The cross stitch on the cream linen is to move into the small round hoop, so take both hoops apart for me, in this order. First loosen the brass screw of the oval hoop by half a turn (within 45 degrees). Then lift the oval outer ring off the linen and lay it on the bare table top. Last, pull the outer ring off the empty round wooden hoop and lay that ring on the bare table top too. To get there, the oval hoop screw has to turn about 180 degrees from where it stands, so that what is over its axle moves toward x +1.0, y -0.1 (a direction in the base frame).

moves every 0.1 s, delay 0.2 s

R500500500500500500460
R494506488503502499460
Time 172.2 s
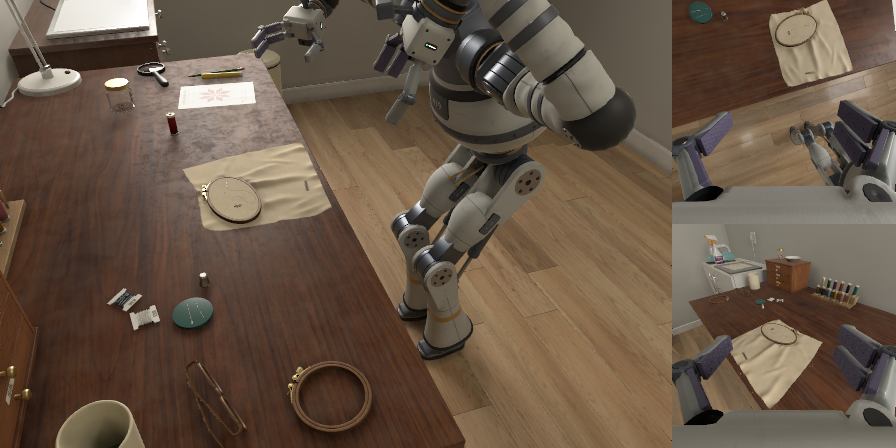C538 R467604531459529414410501543120e505590647 L519589446460590517500481598120e587582413

R485516470508505496460
R479523455512507494500
R478525451513508494460
R478525451513508495460
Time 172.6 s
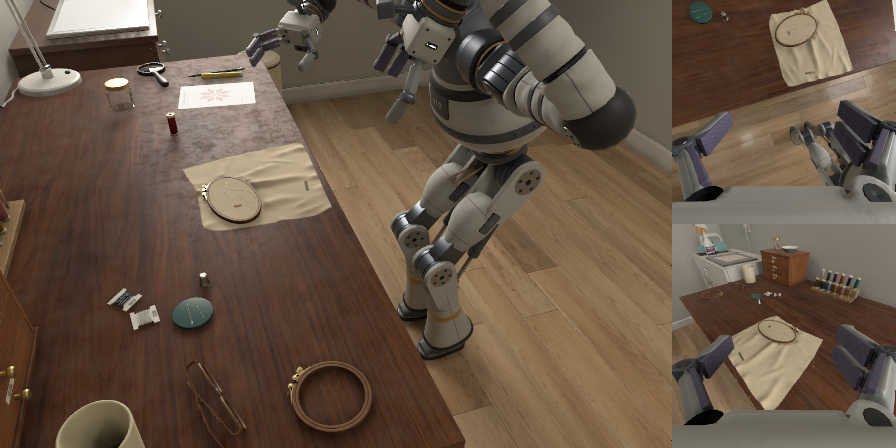C538 R464608523457537418412501547111e499587641 L519589446460590517499482598120e587582413

R478525452512508495465
R477525452512508494500
R478525452513508494500
R478525452513508495500
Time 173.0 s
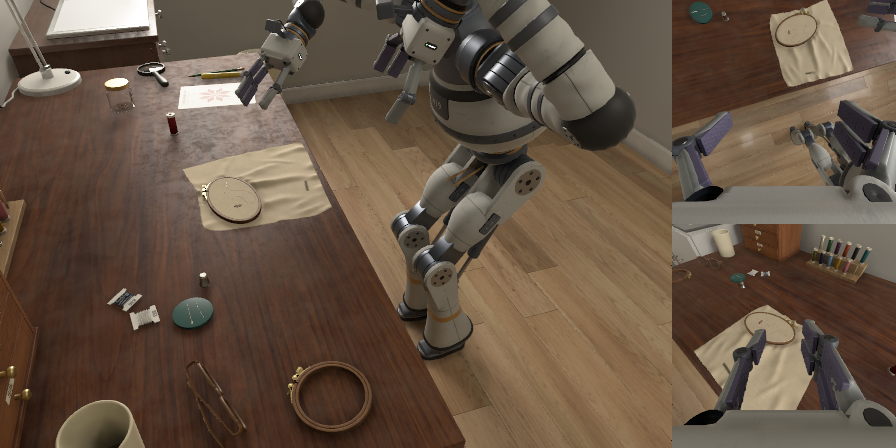C538 R455618504452554430417498556044e483581614 L519589446460590517499482598120e587581413

R478525452513509495500
R477525452513509495500
R478525452512508495500
R481521458510507496500
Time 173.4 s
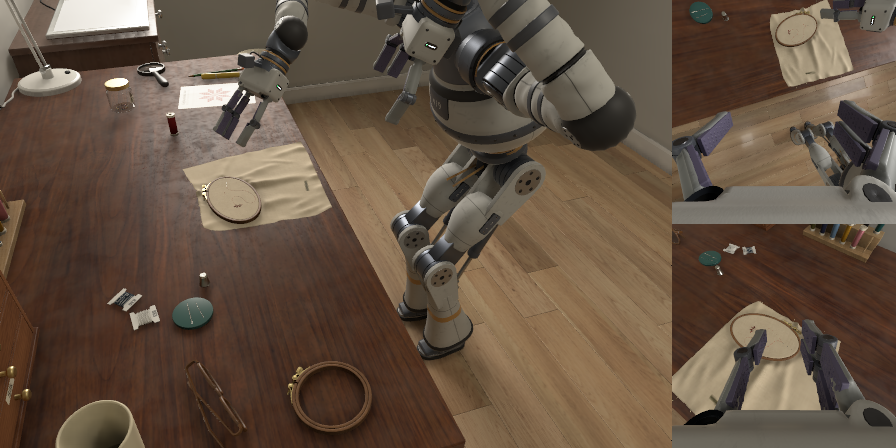C538 R445629484451569448423494564044e479578585 L519589446460590517499482598120e587581413

R486516467508505497500
R489512474506504498500
R489511476506504498500
R492510481504504498500
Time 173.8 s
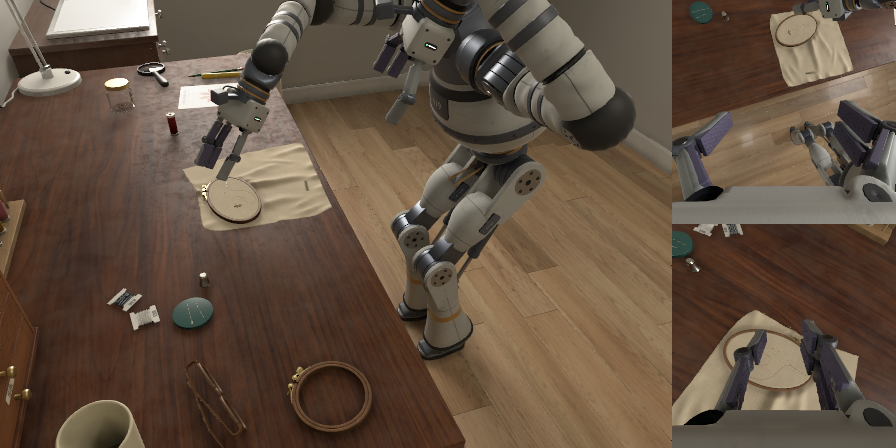C538 R439637468452579462428489569044e486585557 L519589446460590517499482598120e587581413

R497506490502502499500
hold
hold
hold
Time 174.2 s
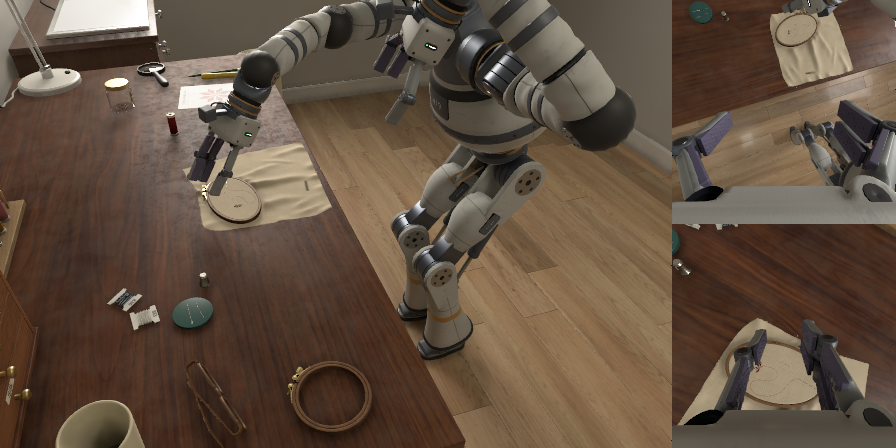C538 R436640463453582469431487571044e496592540 L519589446460590517500482598120e587581413

hold
hold
R498509496498500503500
R497518492497500505500
R497524491497499505500
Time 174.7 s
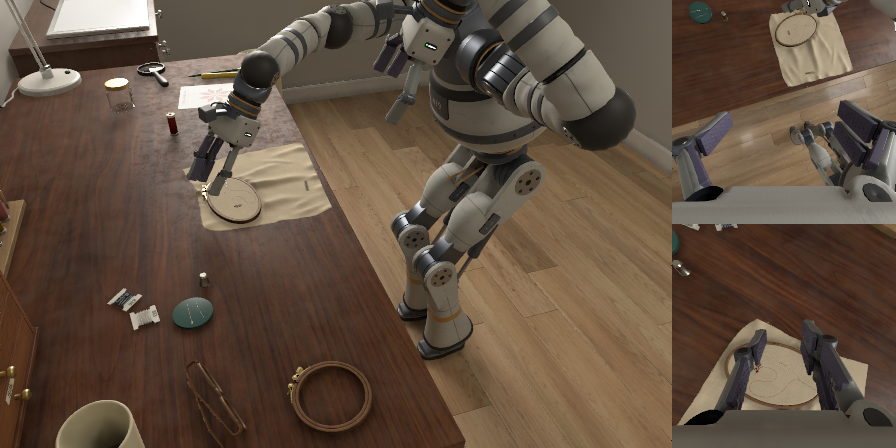C538 R436640462452582468431487571044e496592540 L518589446460590517500481598120e587582413

R498522493497499505500
R498518496
R500515499
R507508504500500499500
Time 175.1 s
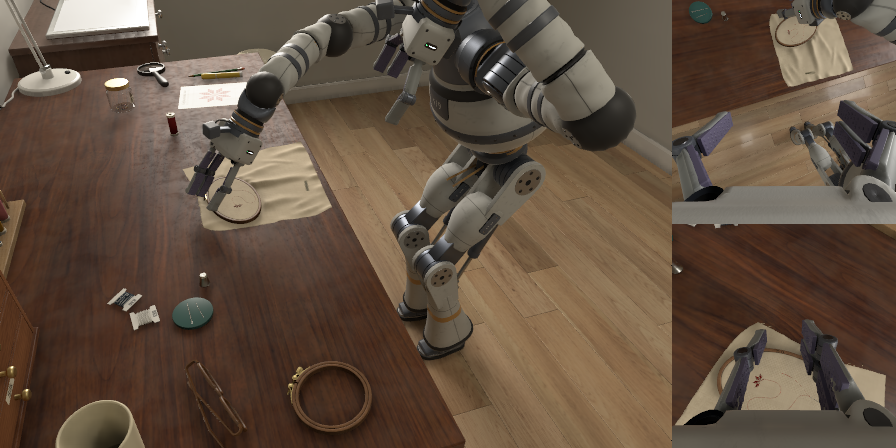C538 R435648459447577465431485571044e496597540 L519589446460590517500481598120e587582413

R515503512501500498500
R523501520503500495500
R527501524505500492500
R530501526507500489500
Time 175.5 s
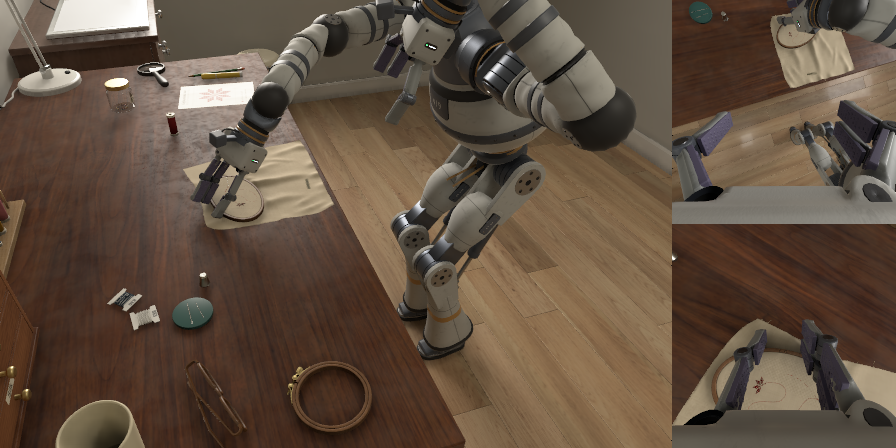C538 R438652461447577465431485571044e493596543 L519589446460590517500481598120e587582413

R530500526508500489500
R530500525508500488500
R530500525508500488500
R526501522506500491500
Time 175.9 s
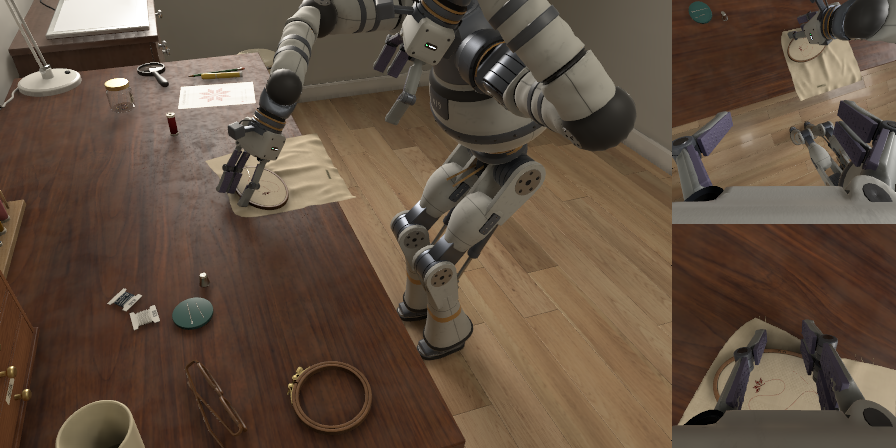C538 R449652471456585471429488570044e487589553 L519589446460590517500481598120e587582413

R521498518504500494500
R511489509
R502479501
R499483498
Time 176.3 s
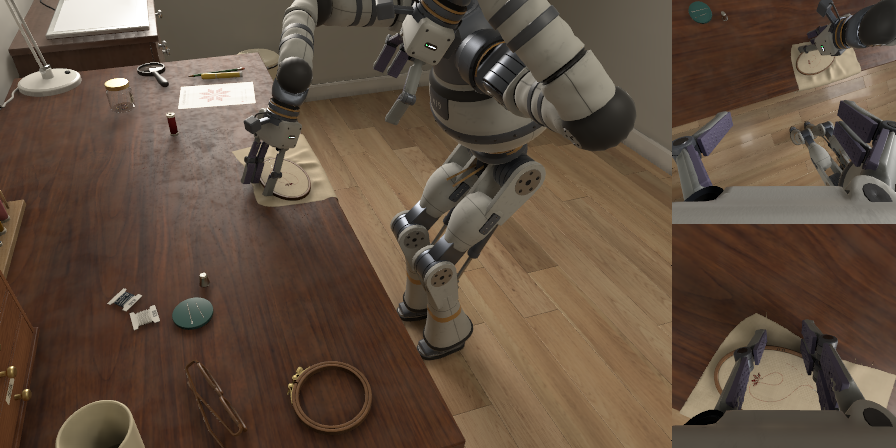C538 R459652480467591477428491569044e484586559 L519589446460590517500481598120e587582413

R499492499
hold
hold
hold
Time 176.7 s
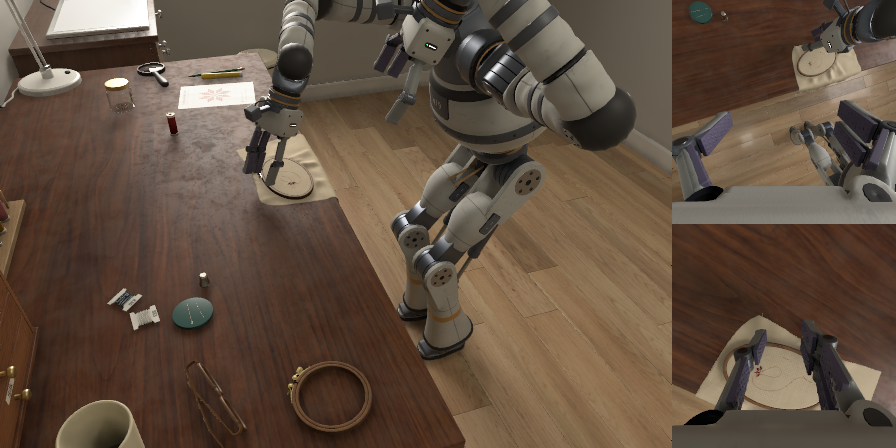C538 R460646480468592478428491569044e485583559 L519589446460590517500481598120e587582413

hold
hold
hold
hold
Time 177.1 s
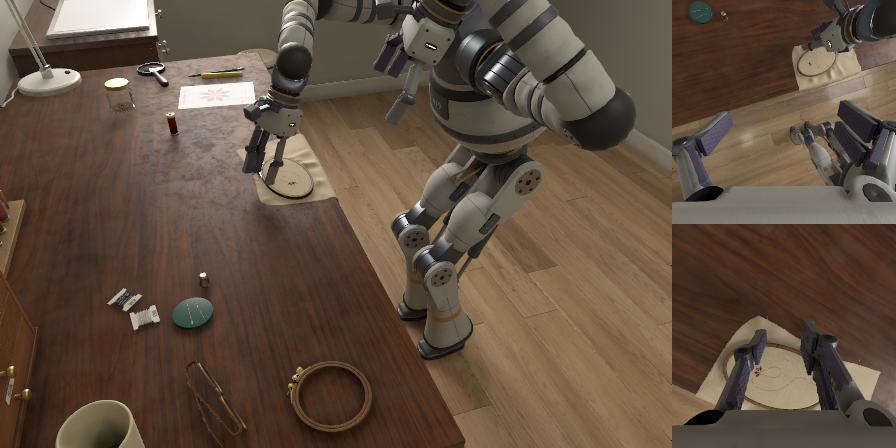C538 R460646480468592478428491569044e485583559 L519589446460590517500481598120e587582413

hold
hold
hold
R499500506500505494460
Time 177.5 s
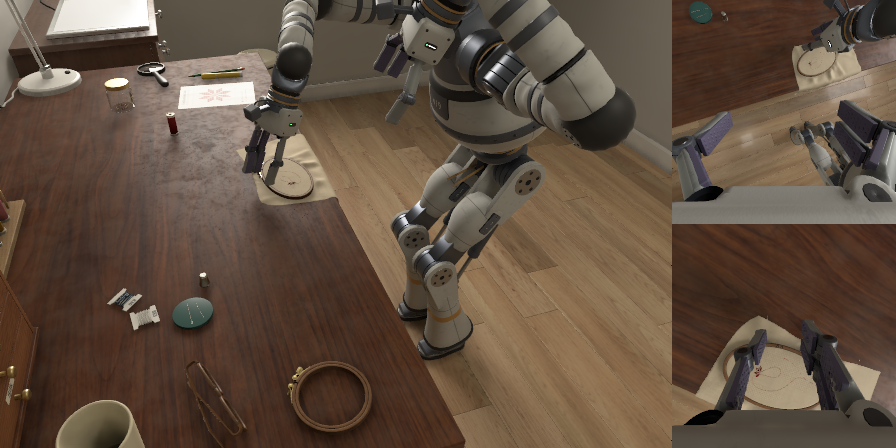C538 R460646480468592478428491569044e485583559 L519589446460590517500481598120e587582413

R498500512501510489460
R497500516501513486460
R498499516501513485500
R498500516501513485500
R498499516501513486471
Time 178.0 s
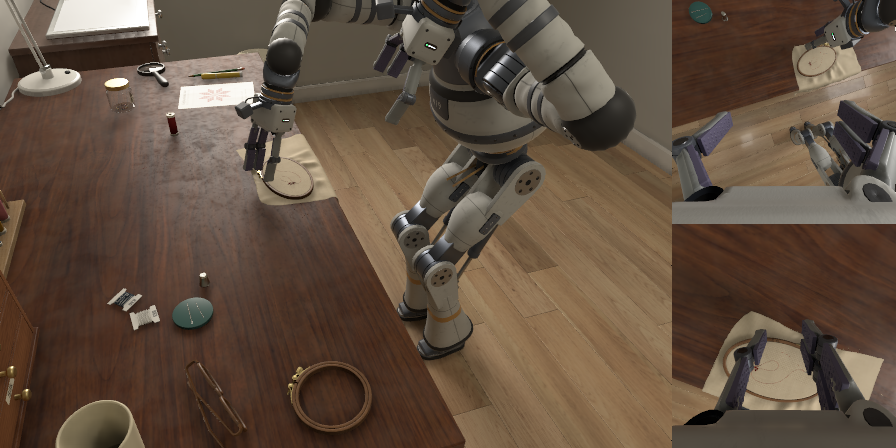C538 R459646484477596482436499577044e484584560 L518589446460590517500481598120e587582413

R497499516501513486500
R497499516501513486500
R498500516501513486500
R498500516501513486500
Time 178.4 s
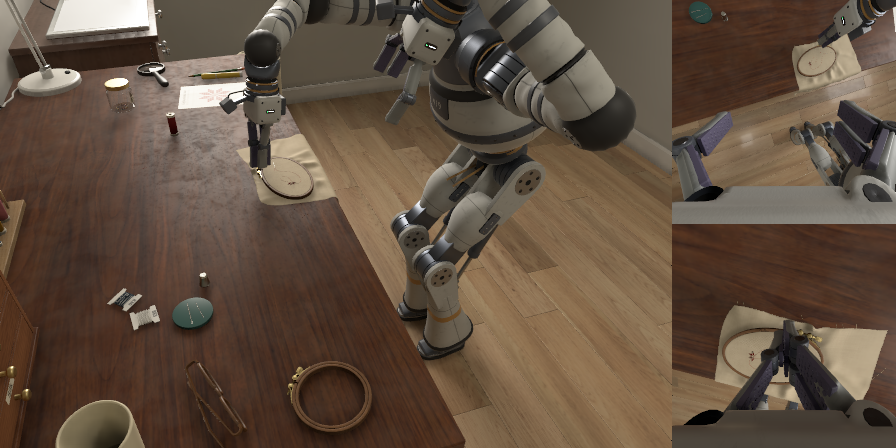C538 R458645491494599486452510587000e482586563 L519589446460590517500481598120e587582413

R498499516501513486500
R497499516501513486500
R497499515501513486500
R498500514501512487500
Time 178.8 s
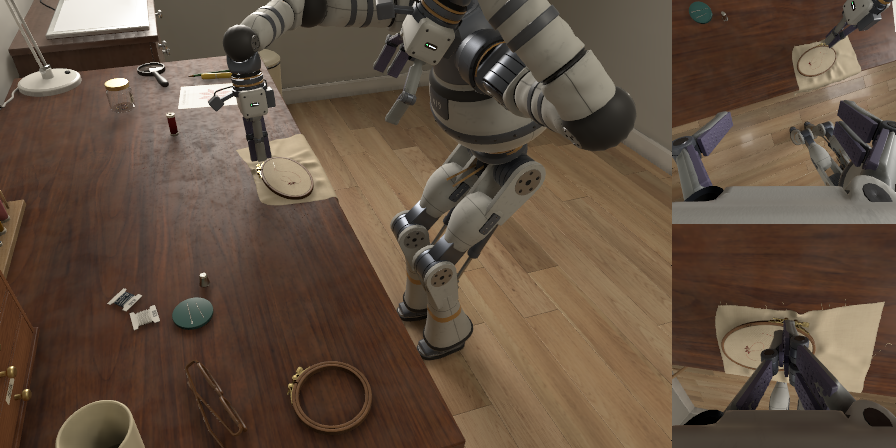C538 R457645497511598486471516594000e481589565 L519589446460590517500481598120e587582413

R499500509501507491500
hold
hold
R500500500
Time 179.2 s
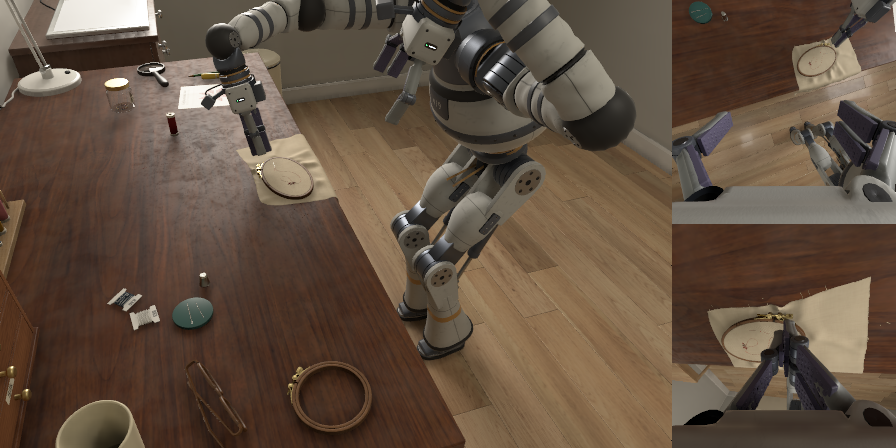C538 R456645502526595485489519598000e481591566 L518589446460590517500481598120e587582413

hold
R501505501
R503514501500499500500
R504518501500498500500
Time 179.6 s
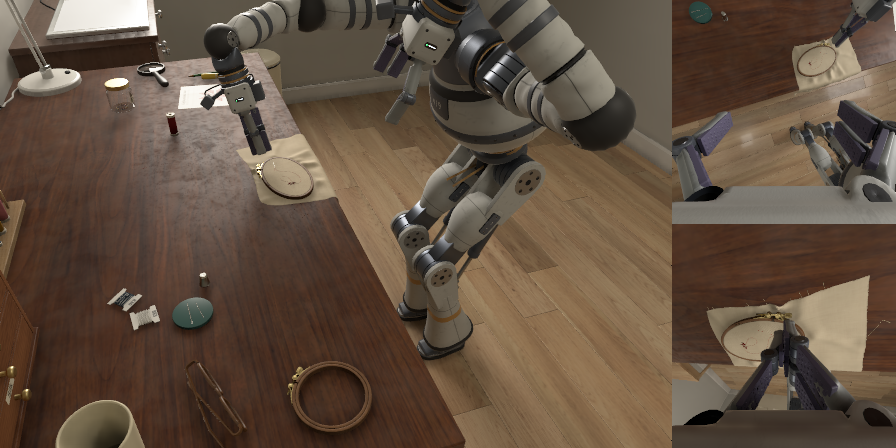C538 R456645503526595485489518598000e481591566 L518589446460590517500481598120e587582413

R503515501
R503509500
R502507500
R502506500
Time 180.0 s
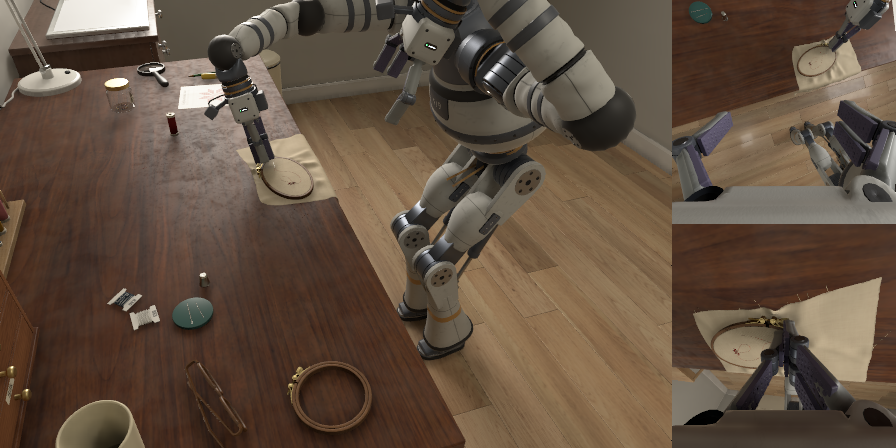C538 R457651503527595486488518598000e480594567 L518589446460590517500481598120e587582413

hold
hold
hold
hold
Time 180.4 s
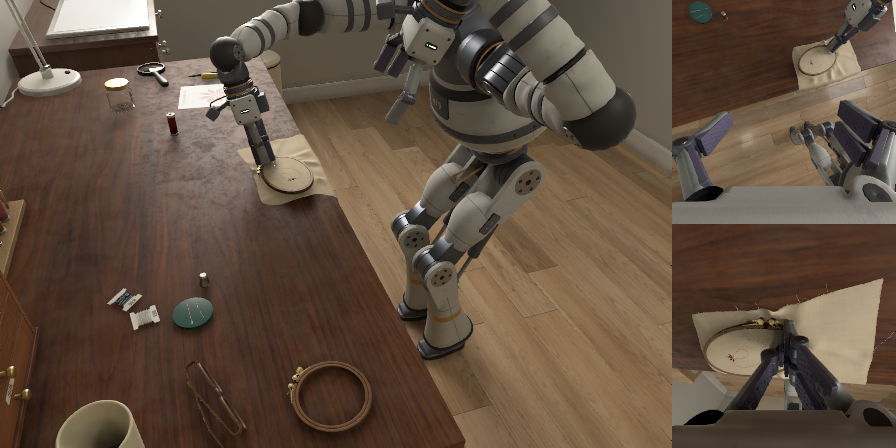C538 R458652503526595485488518597000e480594568 L519589446460590517500481598120e587582413

hold
hold
hold
hold
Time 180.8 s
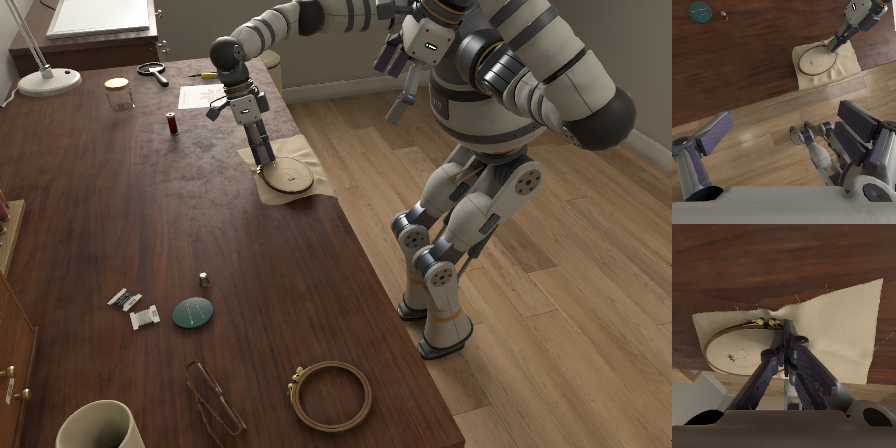C538 R458652503526595485488518597000e480594568 L519589446460590517500481598120e587582413

hold
hold
hold
hold
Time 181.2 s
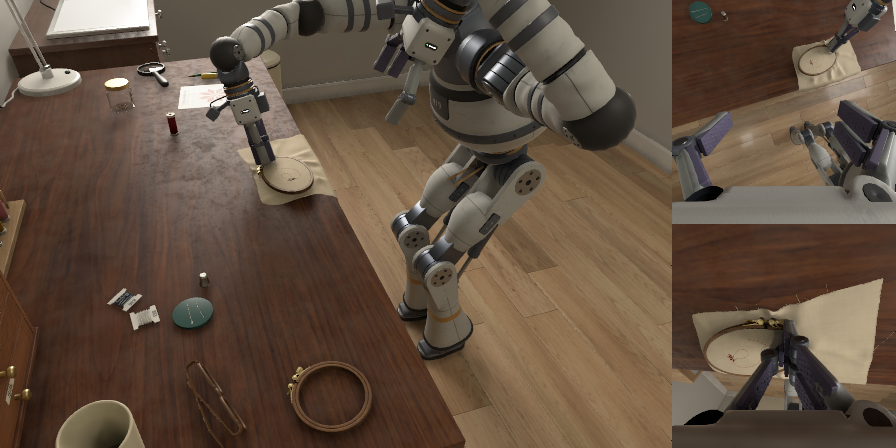C538 R458652503526595485488518597000e480594568 L519589446460590517500481598120e587582413

hold
hold
hold
hold
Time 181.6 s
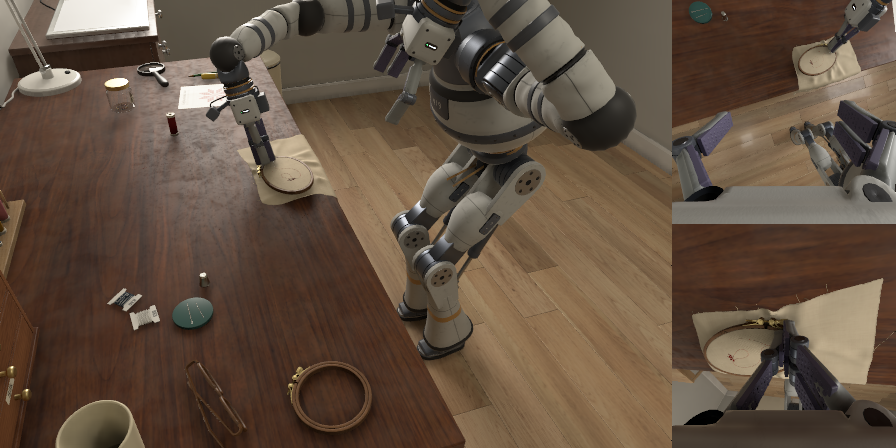C538 R458652503526595485487518597000e480594568 L519589446460590517500481598120e587582413

hold
R501506500
R501508500
R501510500
R501511500
R501513500
R500515500
hold
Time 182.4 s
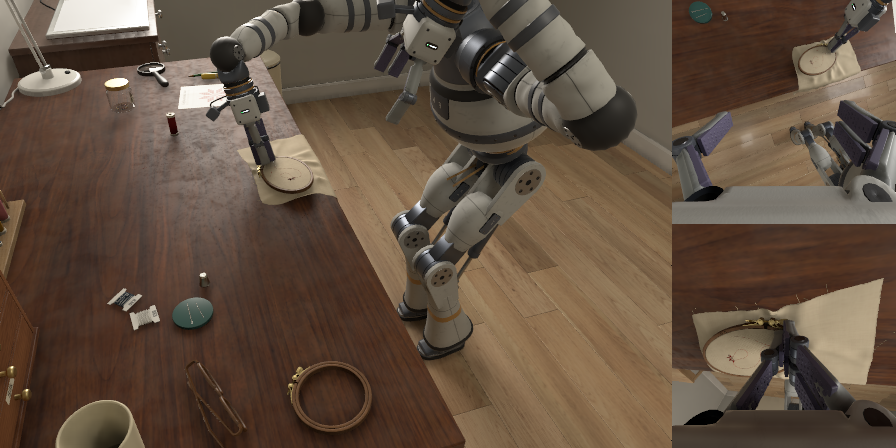C538 R458652503526595485487519597000e480594568 L519589446460590517500481598120e587582413

R499516499
R498516499
R497516499
R496516499
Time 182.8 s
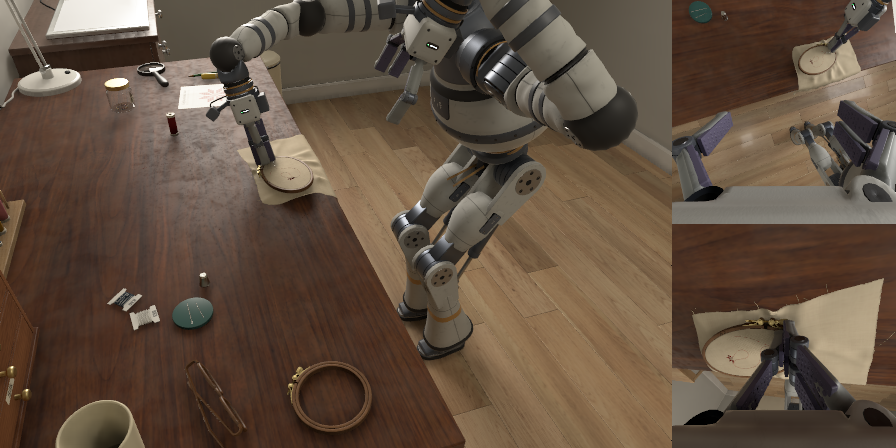C538 R458652503526595485488519597000e480595567 L519589446460590517500481598120e587582413

R496517499
R495517499
R494517499
R493517498
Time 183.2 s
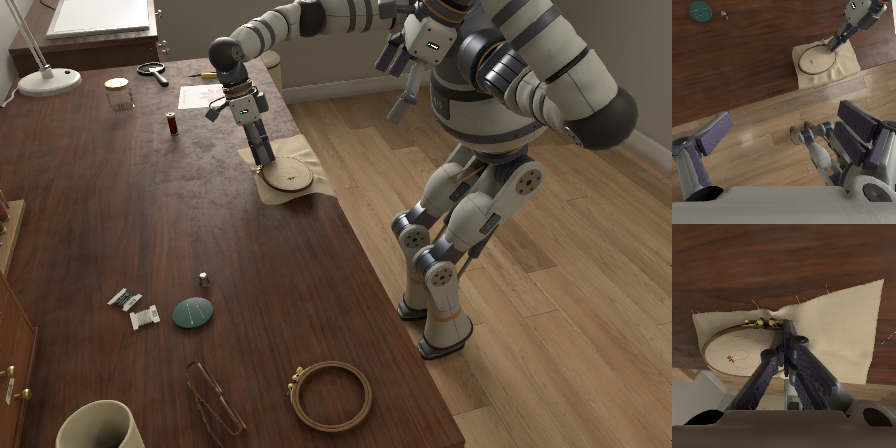C538 R457652503527595485487519597000e480595566 L519588446460590517500482598120e587582413

R493517498
R496517498
R496516498
R495516498
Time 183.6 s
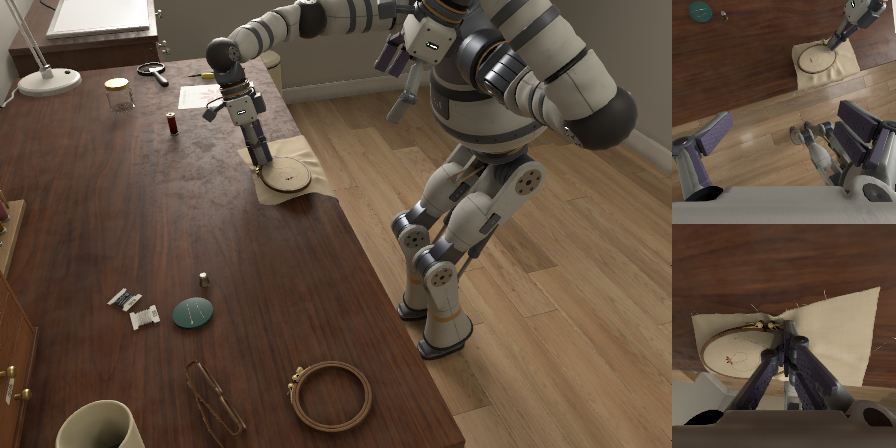C538 R456652503527595485488519597000e481595565 L519589446460590517500482598120e587582413

R495517498
R496516498
R495516498
R494517498
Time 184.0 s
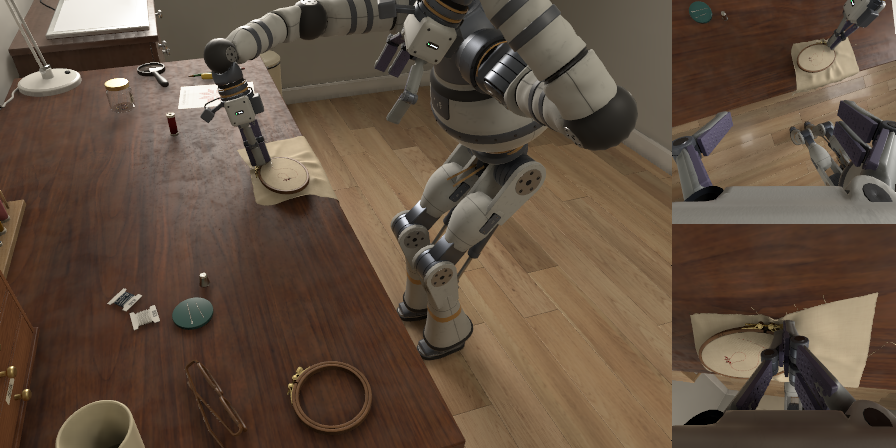C538 R455652503527595485488519597000e481596564 L519588446460590517500482598120e587582413

R494517498
R495516498
R496516498
hold
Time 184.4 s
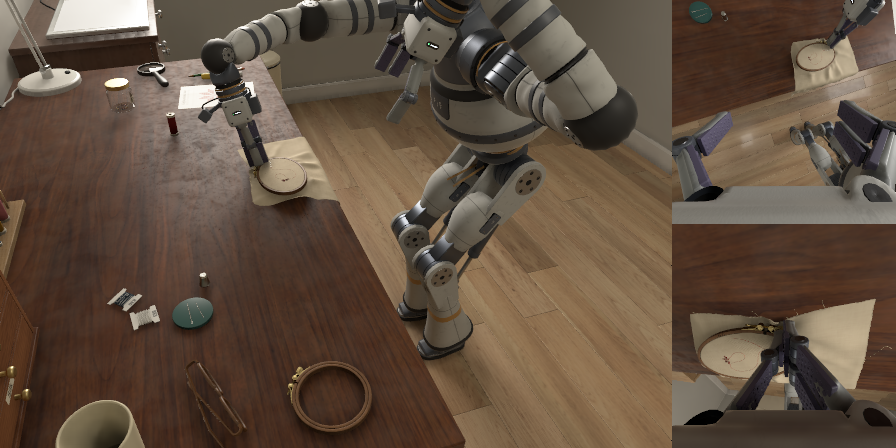C538 R453652503527595485488519597000e482596562 L519588446460590517500482598120e587582413

R499516498
hold
hold
hold
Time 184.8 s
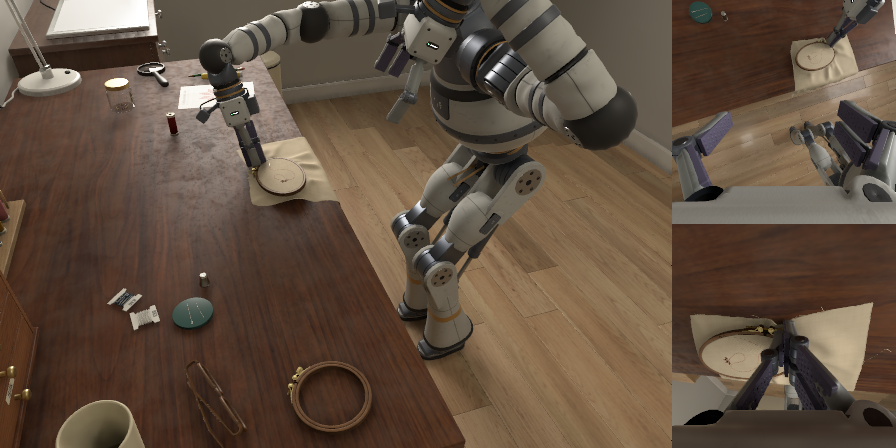C538 R452653502527595485488519597000e482596561 L519588446460590517500482598120e587582413

hold
hold
hold
hold
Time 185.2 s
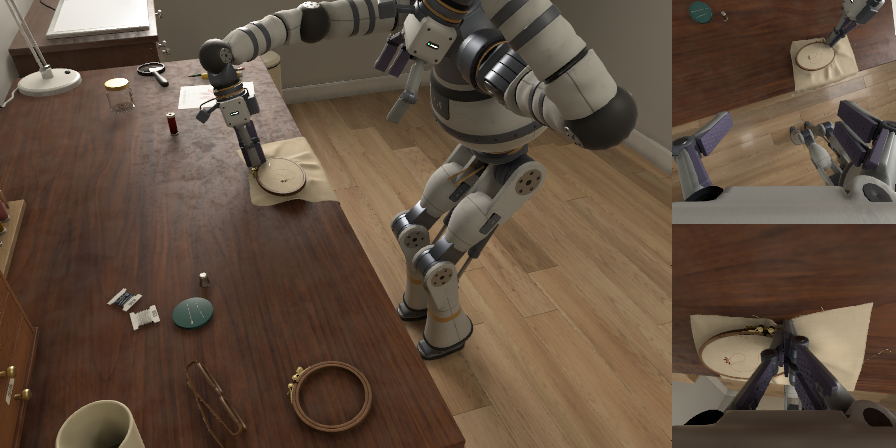C538 R452653502527595485487519597000e482596560 L519588446460590517500482598120e587582413

hold
hold
hold
hold
hold
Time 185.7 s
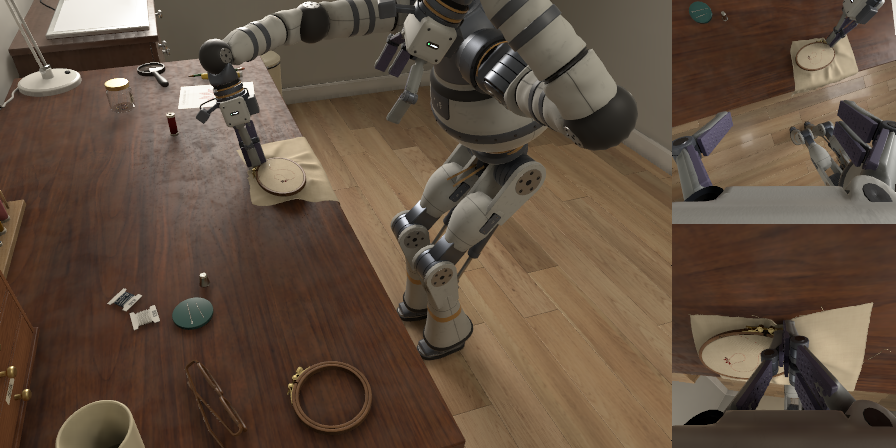C538 R452653502527595485487519597000e482596560 L519588446460590517500482598120e587582413

R499516498
R498516498
hold
hold
R499512499
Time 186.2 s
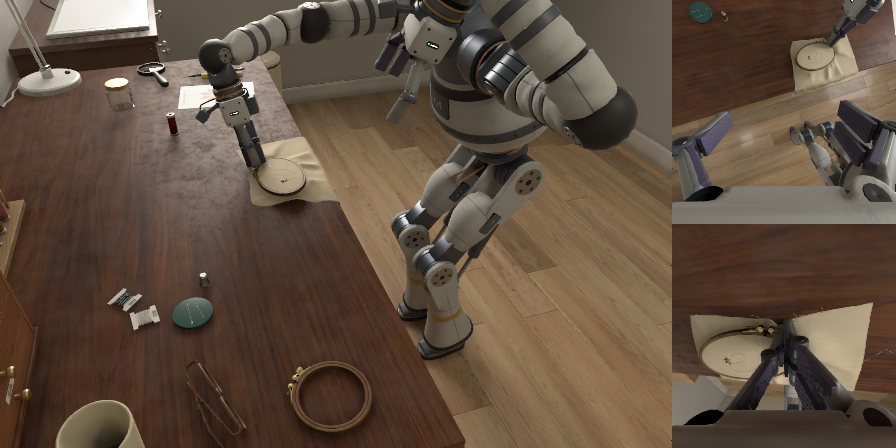C538 R452653502527595485487519597000e483596560 L519588446460590517500482598120e587582413

R500508499
R500504499
R501500500
R502491500500501500500
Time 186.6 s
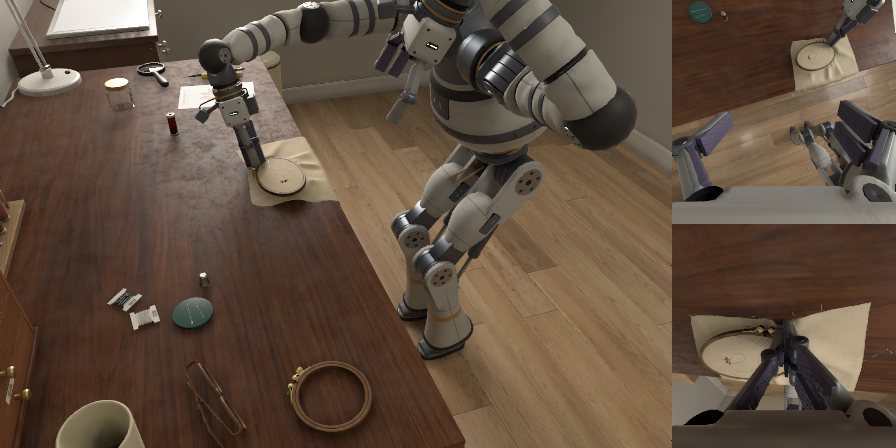C538 R452653502527595485487519597000e482596560 L519589446460590517500481598120e587582413

R503484499500503500500
R506484496501509501500
R509492494503514502500
R510497493503518502500
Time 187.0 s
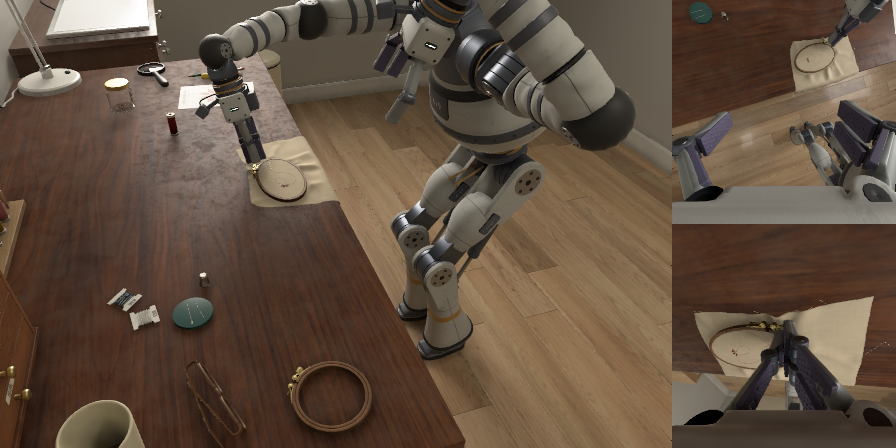C538 R453649502526595485489518598000e482594562 L519588446460590517500481598120e587582413

R509499493503519502500
R509499492503519502500
R509500492503518502500
R510500492503518501500
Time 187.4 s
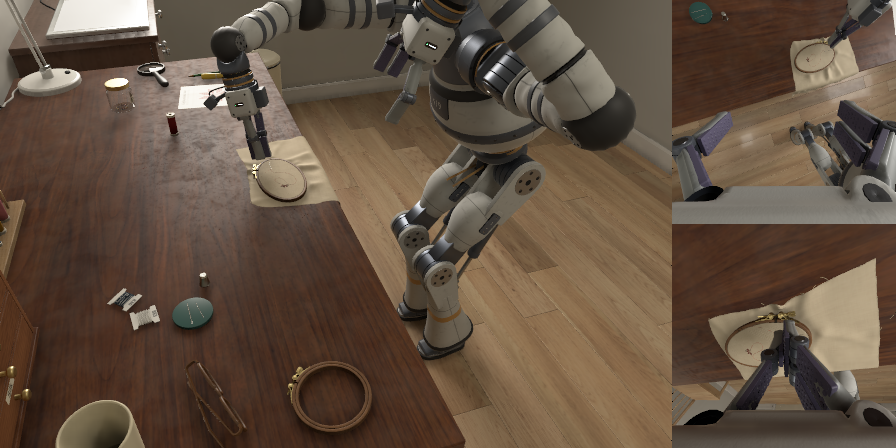C538 R456646500519597484511514598000e480590567 L519588446460590517500481598120e587581413

R510500493503518501500
R510500492503519502500
R509499492503519502500
R509499493503518502500
